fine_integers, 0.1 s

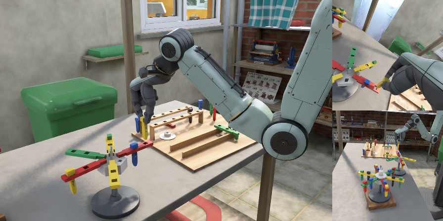R 474 302 250, 4 0 -100, 96 26 3, 0, tips 19 42 148, 21 70 150, 8 53 76, -14 51 67. Base. Camera -337 587 582, 86 -38 -34, -41 -91 -2
47428,30210,25020,18917,24753,370,42,1907,4237,14823,2142,7035,14961,809,5344,7561,-1353,5093,6739,0,0,0

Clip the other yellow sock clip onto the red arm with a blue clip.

47424,30183,24563,18945,24802,412,0,2161,6187,14138,2453,5166,14240,806,5344,7547,-1351,5097,6731,-13,0,1
